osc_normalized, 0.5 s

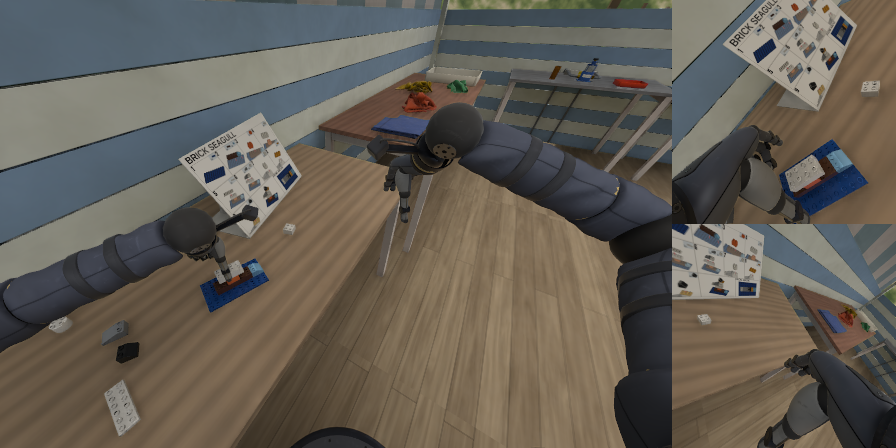R 547 -195 242, 0 0 -100, 100 0 0, 96, tips 15 -12 123, 21 106 124, 4 106 125, -13 107 122, -28 104 102. L 530 232 106, 0 0 -100, -86 -51 0, 68, tips 15 9 124, 17 -103 125, 5 -44 84, -10 -40 66, -21 -39 59. Base. Camera 133 -10 561, 74 -8 -67, -11 -99 0

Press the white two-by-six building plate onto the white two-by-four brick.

[0.000, 0.000, 0.000, 0.000, 0.000, 0.000, -1.00, 0.000, 0.000, 0.000, 0.000, 0.000, 0.000, 0.000, 0.000, 0.000, 0.000, 0.000, 0.000, 0.000, 0.000, 0.000, -0.028, 0.016, -0.007, 0.000, 0.000, -0.070, -0.16, -0.007, -0.080, 0.007, -0.005, 0.107, -0.008, -0.002, -0.003, -0.028, 0.000, 0.000, 0.000, 0.000, 0.000, 0.000, 0.000, 0.000, 0.000]
